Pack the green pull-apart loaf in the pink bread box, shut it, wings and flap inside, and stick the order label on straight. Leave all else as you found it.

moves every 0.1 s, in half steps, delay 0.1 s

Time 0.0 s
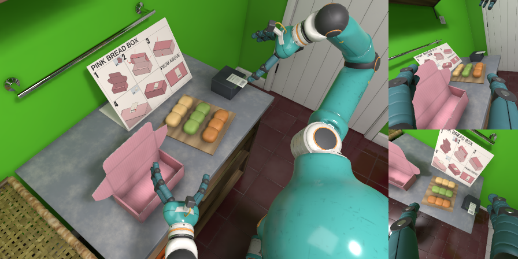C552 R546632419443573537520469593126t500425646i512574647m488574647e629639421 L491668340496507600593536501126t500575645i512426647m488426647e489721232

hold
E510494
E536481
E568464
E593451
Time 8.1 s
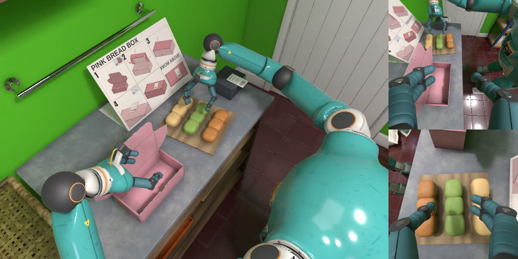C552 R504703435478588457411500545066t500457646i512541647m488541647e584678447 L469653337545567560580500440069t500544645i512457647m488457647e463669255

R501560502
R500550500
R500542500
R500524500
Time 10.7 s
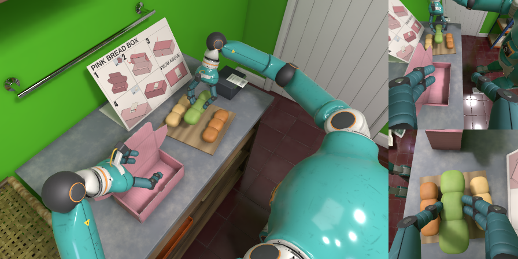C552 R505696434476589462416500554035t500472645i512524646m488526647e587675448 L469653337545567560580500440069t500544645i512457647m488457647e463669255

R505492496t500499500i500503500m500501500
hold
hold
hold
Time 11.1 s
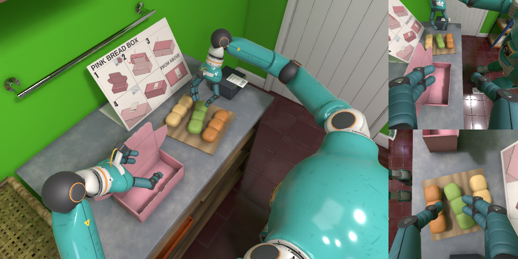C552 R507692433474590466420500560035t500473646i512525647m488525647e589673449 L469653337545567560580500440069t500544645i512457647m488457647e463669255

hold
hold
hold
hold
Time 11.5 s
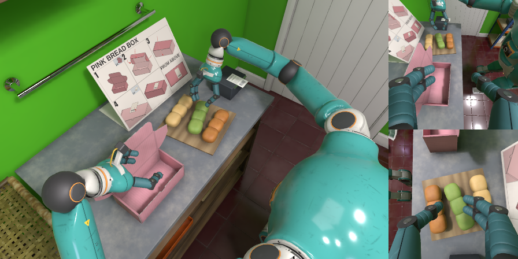C552 R507693433474590466420500560037t500472646i512526646m488526647e589673449 L469653337545567560580500440069t500544645i512457647m488457647e463669255

R498512504500492500500t500492500i500508500m500509500
R495524506498486501500t500486500i500515500m500515500
R496530508497482502500t500487500
R496530508497482502500
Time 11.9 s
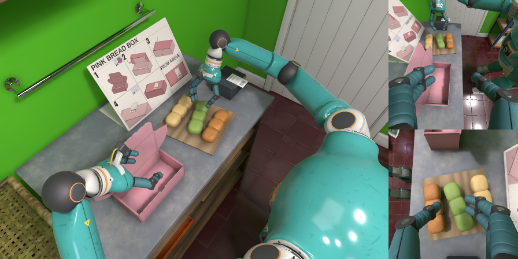C552 R507695433476590464417500556049t500466646i512532646m488532647e588674449 L469653337545567560580500440069t500544645i512457647m488457647e463669255

R496528508497482502500
R496528508498482501500
R496528508498482501500
R496528508497484502500
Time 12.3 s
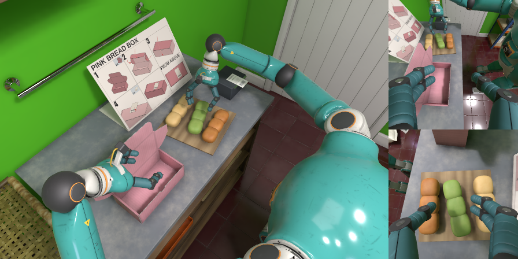C552 R506701435480589459410500544065t500458646i512541646m488540647e586677448 L469653337545567560580500440069t500544645i512457647m488457647e463669255

R497528510496484501500
R496530508497484500500
R496534505498490501500
R498542501501496502500
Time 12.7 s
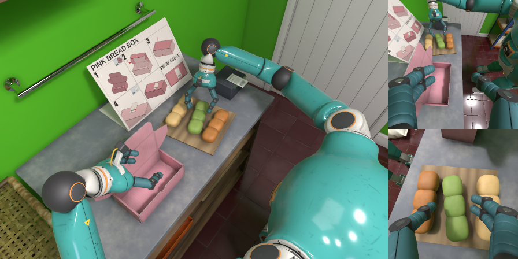C552 R505708437485587454405500532065t500458646i512541646m488541647e583679446 L469653337545567560580500440069t500544645i512457647m488457647e463669255

R500546500
R500542500
R500524500
hold
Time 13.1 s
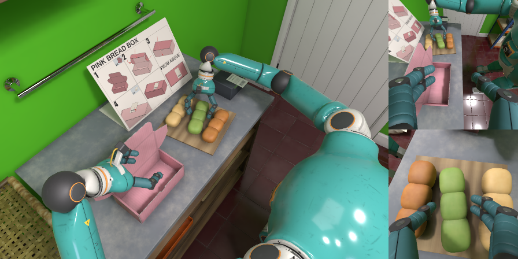C552 R505717437485587454405500530065t500458646i512541646m488541647e584683445 L469653337545567560580500440069t500544645i512457647m488457647e463669255

R500500500
Rt500504500i500496500m500496500
Rt500512500i500488500m500488500
Rt500512500i500488500
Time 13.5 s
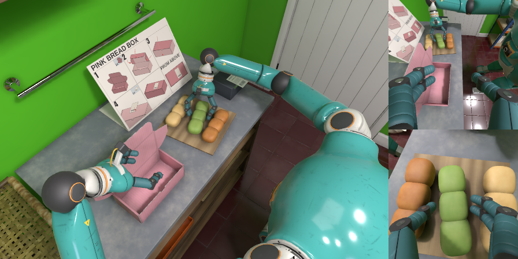C552 R505718437485588454405500530062t500460646i512539646m488539647e584683445 L469653337545567560580500440069t500544645i512457647m488457647e463669255

Rt500507500i500493500m500493500
Rt500504499i500497500m500496499
Rt500508498i500495499m500494499
Rt500510498i500493499m500492499
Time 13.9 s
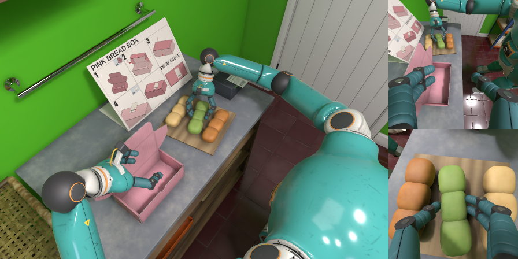C552 R505718437485588454405500530045t500469646i512531646m488531647e584683445 L469653337545567560580500440069t500544645i512457647m488457647e463669255

Rm500492499
Rt500508498i500494499m500492498
Rt500508498i500494499m500492498
Ri500494499
Rm500493499
R500496500t500506499m500494499
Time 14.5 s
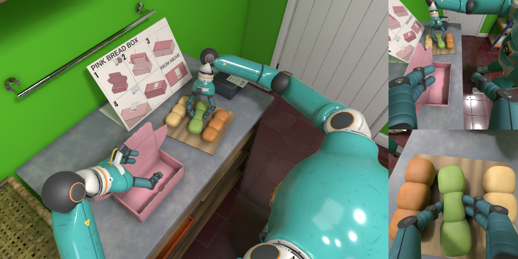C552 R505718437485588454405500530034t500475644i512525646m488526646e584683445 L469653337545567560580500440069t500544645i512457647m488457647e463669255

R500482500t500504500i500498500m500496500
R500462500t500502500i500499500
R500444500t500502500m500497500
R502436499i500499500
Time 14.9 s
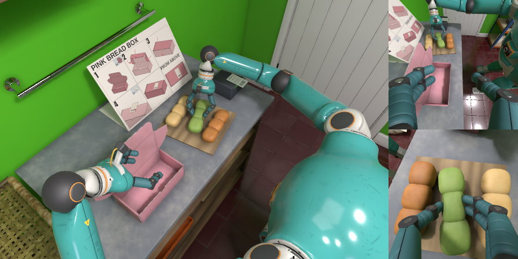C552 R505714437485588454405500530035t500474645i512525646m488527647e584681446 L469653337545567560580500440069t500544645i512457647m488457647e463669255

R503440498500506500500t500502499m500497499
R505450496502512499500i500499500
R506460495503518498500i500499500
R508468494503522498500t500503500
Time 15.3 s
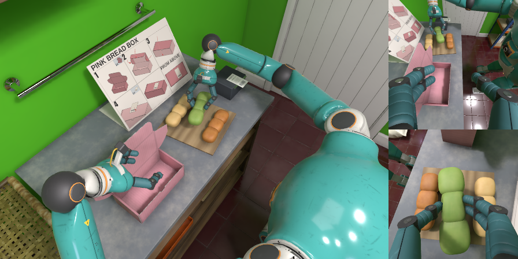C552 R506701437483588456406500535038t500472646i512526647m488528647e584676447 L469653337545567560580500440069t500544645i512457647m488457647e463669255

R508472494503526498500
R510476493503526498500t500504499i500498499
R510476493503526498500t500504499
R508480494503522498500
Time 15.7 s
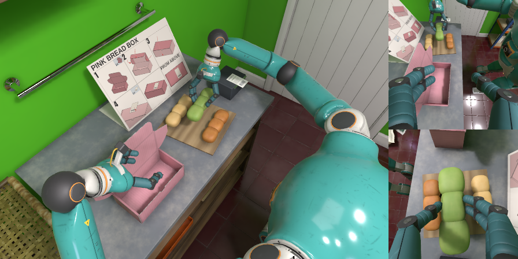C552 R507695435477590462414500551038t500472646i512526647m488528647e588673449 L469653337545567560580500440069t500544645i512457647m488457647e463669255

R505488496502512499500i500499500
hold
hold
Rm500497500
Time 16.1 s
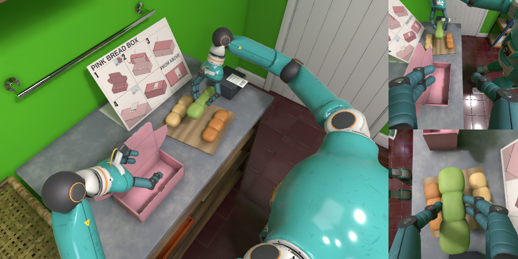C552 R508692434474590466420500560038t500472646i512527647m488528647e590672450 L469653337545567560580500440069t500544645i512457647m488457647e463669255

hold
Rt500503500
hold
hold
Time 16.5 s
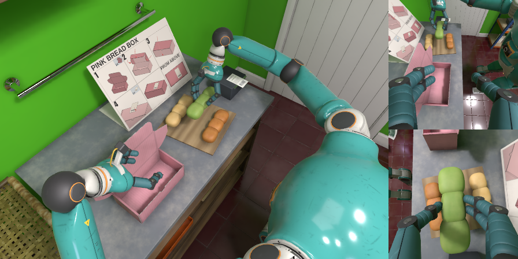C552 R508692434474590466420500560039t500472646i512527647m488528647e590672450 L469653337545567560580500440069t500544645i512457647m488457647e463669255

Rt500503499
Rm500497499
hold
hold
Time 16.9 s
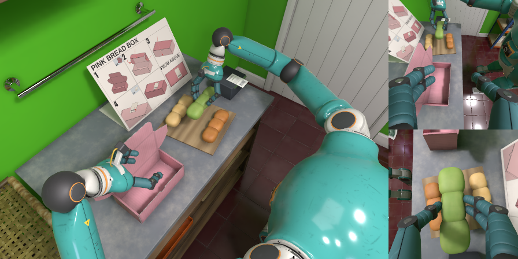C552 R508692434474590466420500560039t500471646i512527647m488528647e590672450 L469653337545567560580500440069t500544645i512457647m488457647e463669255

hold
hold
B499502500
Rm500496499 B498506500
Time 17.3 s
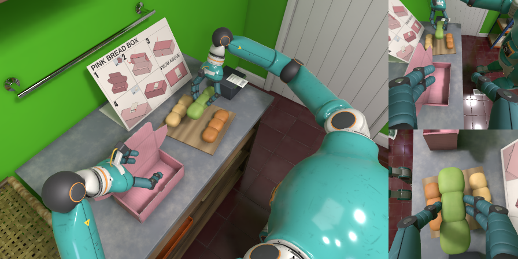C552 R508693434474590466420500560039t500471646i512527647m488528647e590672450 L469653337545567560580500440069t500544645i512457647m488457647e463669255

B496512500
Rt500504499 B493518500
B491523499
B489527499
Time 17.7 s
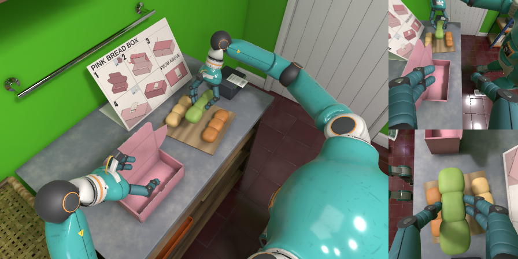C552 R507693428474590466420500560039t500471646i512527647m488528647e589672445 L467653331545567560580500440069t500544645i512457647m488457647e461669251

B488530499
B487532499
B486535499
B486535499
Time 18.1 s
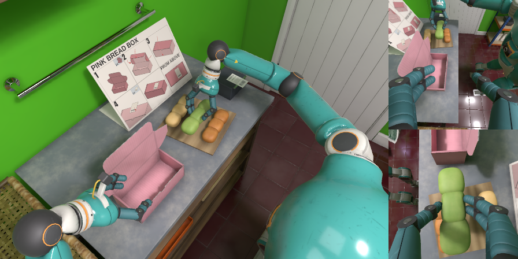C552 R503693414474590466420500560039t500472646i512527647m488528647e586672431 L463653317545567559580500439069t500544645i512457647m488457647e457669238

B487534499
B487533499
B488530499
B490527499
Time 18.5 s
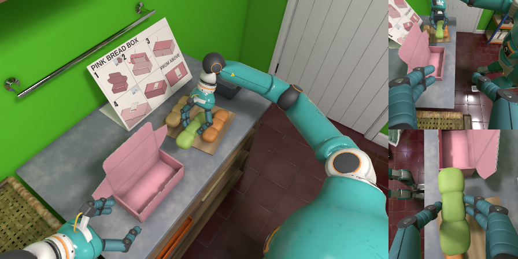C552 R499692399474590466420500561039t500472646i512527647m488528647e582672415 L459653301545567559579500439069t500544645i512457647m488457647e453669222

R501500502500502500500 B491523500
B493518500
R501500502500500500500 B495513500
B497507499
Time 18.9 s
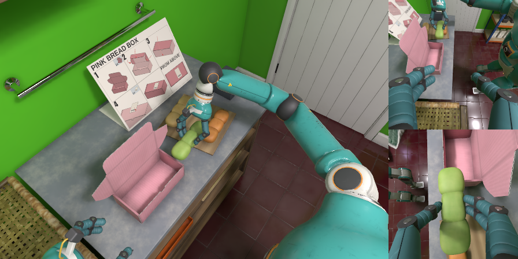C552 R496692389474591467421500561039t500472646i512527647m488528647e579672405 L456653292545567559579500439069t500544645i512457647m488457647e449669211

hold
hold
hold
hold
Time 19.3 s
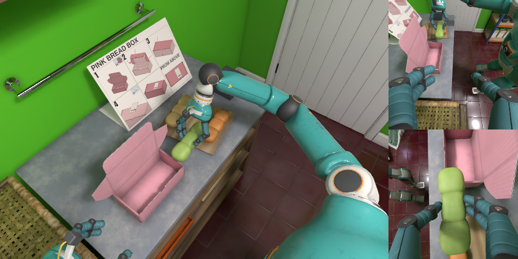C552 R496693388474591466421500561039t500472646i512527647m488528647e578672403 L456653291545567559579500439069t500544645i512457647m488457647e449669210

hold
R468500466 L486500521t500492500i500507500m500507500
R438500434 L472502545t500488500i500512500m500512500
R425500424 L465504553t500488500i500512500m500512500
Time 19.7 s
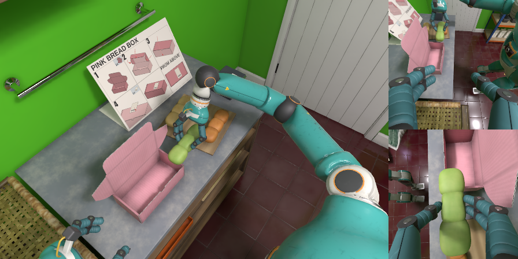C552 R492693383474590466421500561039t500472646i512527647m488528647e576672402 L454653294545567559579500439063t500541645i512460647m488460647e448669212

R425498424 L465502553t500488500i500512500m500512500e492484542
R429498423 L467502552500498500500t500489500i500511500m500511500e493474536
R431500425 L467502552t500492499i500506499m500506499e494478541
R434508432 L467502552t500498500i500503500m500503500
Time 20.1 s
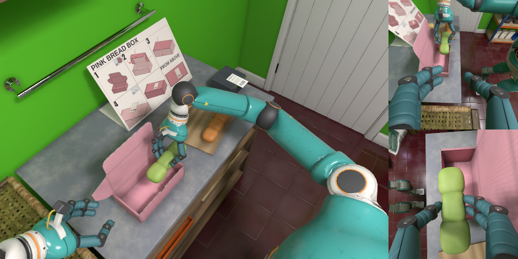C552 R476693366474591466421500561039t500472646i512527647m488528647e559672395 L446653306546567559579499439035t500526645i512474647m488474647e446665222

R441520445500500500500 L467502552500500500500t500495499i500505499m500505499
R459546471 L467502552t500485495i500513496m500513496
R477564493 L468502553500498500500t500497499i500503499m500503499
R490564503 L468502553t500489497i500509498m500509498
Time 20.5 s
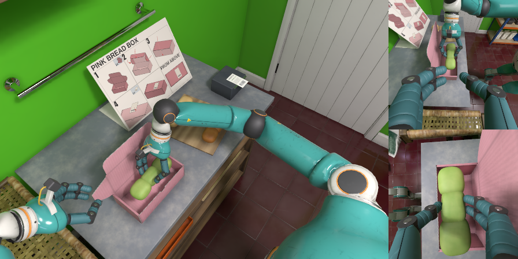C552 R465700357475591467421500561039t500472646i512527647m488528647e548673387 L439654318546567558579499439017t500517643i512483645m488483645e445662234

R495552504 L467502552t500508503i500494502m500494502
R497544502 L467502552i500495502m500495502
R498540501 L471502551
R500538503 L487504541
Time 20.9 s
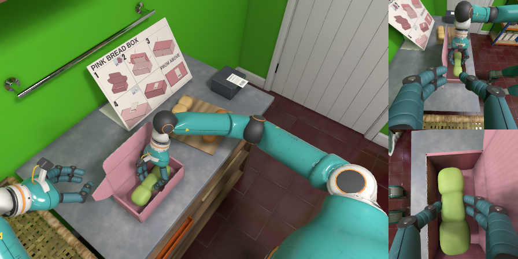C552 R463711357474591466421500561039t500472646i512527647m488528647e549679387 L432654329547567558579498439024t500521645i512480646m488480646e447657247

R500536503 L503504533
R500522500t500501500i500500499m500499500 L512506529
Rt500497500i500504500m500503500 L515506529
R500498500t500494500i500506500m500506500 L515508529
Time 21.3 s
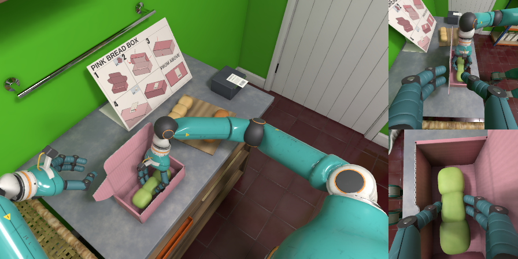C552 R463718357474591466421500561040t500471646i512528647m488529647e550683386 L433655337546567558579499439028t500523645i512478647m488478647e449654254

R500494500t500494499i500506500 L513506530
R502488499t500495499i500505500m500504499 L512506529
R503480498i500503500 L512506529
R506456498t500499500i500501500 L513506530
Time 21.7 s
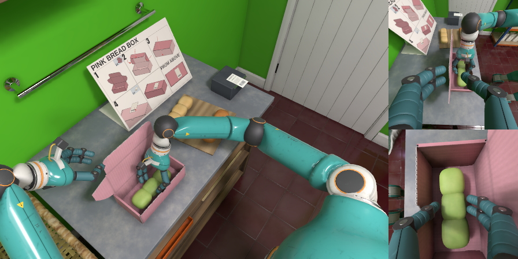C552 R463716357474591467421500561052t500465645i512534647m488534647e550682386 L435657343546567558579499439028t500523645i512478647m488478647e450655258

R510436503t500504500i500495500m500496500 L515506529
R518436506498500501500 L514506527
R527450509495500504500t500505500i500495500m500495500 L513506530
R542472518492500506500t500501500i500499500m500499500 L513508530
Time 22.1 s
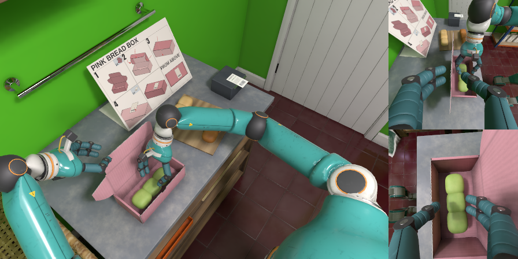C552 R466703358473590466421500561047t500467645i512531647m488532646e550677388 L439658350546567558579499439028t500523645i512478647m488478647e451655262

R556494522487500510500t500504500i500497500m500497500e563530532 L513508526
R563504525486500511500t500503500i500498500e575538530 L508504517
R564504526485498510500i500497500
R563504525485498510500t500501500i500499500
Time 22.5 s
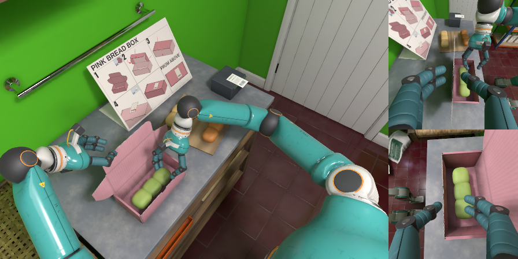C552 R479702363467585458421499561041t500471645i512528647m488529646e563681395 L441659354546567558579499439028t500523645i512478647m488478647e453654266

R559506523487500510500
R534502514492500506500
R511500504
hold
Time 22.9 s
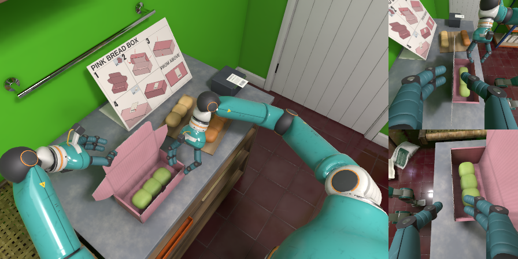C552 R488702366462579452421499561040t500471645i512527647m488528646e578686399 L441659354546567558579499439028t500523645i512478647m488478647e453654266

hold
R492522486t500504500i500495500m500496500 L514522522499500498500
R483542472t500510500m500490500 L529542541498500497500
R481546472t500505500i500495500 L531548542
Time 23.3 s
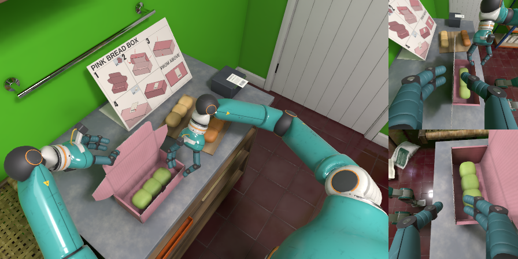C552 R487705364463579452421500561036t500473645i512526647m488527646e578687399 L443662357547567558579498439028t500523645i512478647m488478647e453655267

R483538478t500505500i500495500m500495500 L526538533
R489522486t500501500i500499500m500499500 L515522519500498500500
R496506495t500505499i500496499m500498499 L505508506
Rt500502500i500497500m500498500
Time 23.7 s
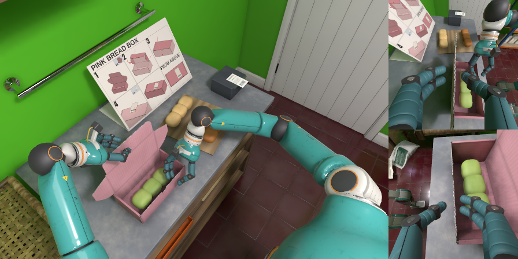C552 R484712360463579452421500561025t500479645i512521647m488520646e575691397 L447669363547567558580497440028t500523645i512478647m488478647e455660270

Rt500503499i500497499m500497499 Lt500496500i500504500m500504500
Rt500502500i500498500m500498500 L500498500i500505500m500505500
Rt500504500i500496500m500496500 Lt500496500
Rt500503501m500497501 Lt500496500i500505500m500505500
